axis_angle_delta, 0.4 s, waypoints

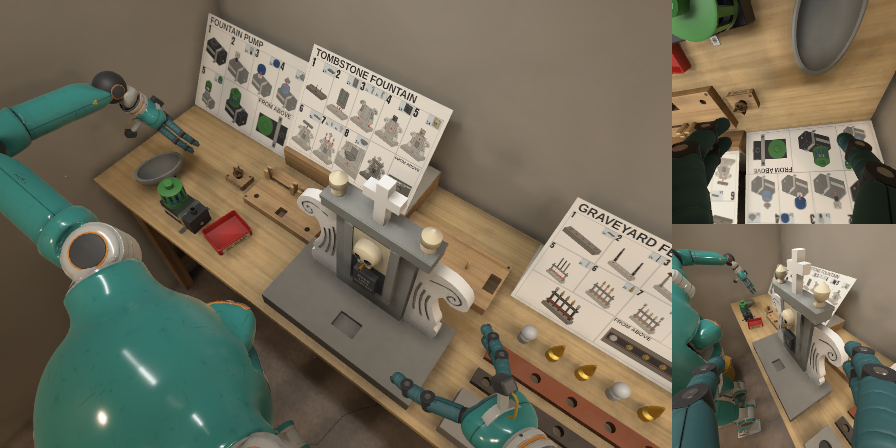R 330 -296 429, 28 84 -47, 95 -32 0, 126, tips 0 -75 145, 12 74 147, -12 74 147. L 376 613 182, 47 -3 -88, 7 100 0, 117, tips 0 68 146, 12 -66 147, -12 -67 147. Base. Camera 88 -327 1063, 37 40 -83, 73 -68 0

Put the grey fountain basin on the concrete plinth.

right position: 0.1 0.0 0.0; rotation: -0.04 0.01 -1.00 0.1; thumb: 0.0 0.0 0.0; index: 0.0 -0.1 -0.1; middle: 0.0 0.0 0.0
left position: 0.0 0.0 0.0; gripper: 11.8; thumb: 0.0 0.1 0.0; index: 0.0 0.0 0.0; middle: 0.0 0.0 0.0
base: -3.1 -0.6 9.5
